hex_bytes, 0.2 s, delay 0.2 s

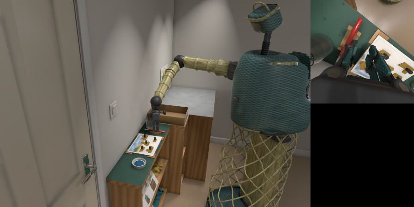R 12 870 1572, 0 100 0, 2 0 -100, 32. Camera 944, 0 38 92, 100 -1 0

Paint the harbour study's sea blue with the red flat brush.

7F575480F81180398EB6C
